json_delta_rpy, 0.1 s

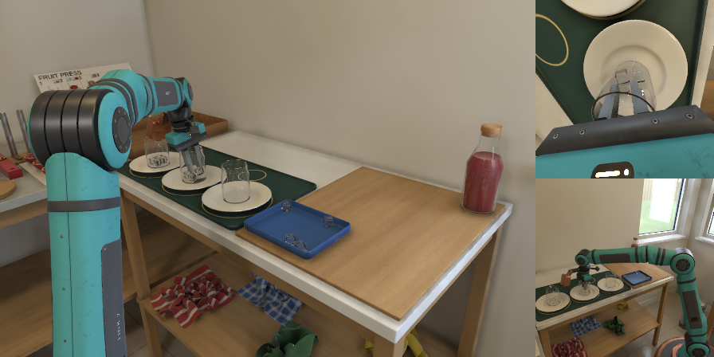R 704 434 57, 14 -5 -99, -98 12 -14, 21. Camera -60 -451 500, 72 57 -40, 61 -79 -4

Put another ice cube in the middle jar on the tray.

{"arm": {"grip": 0.33}}
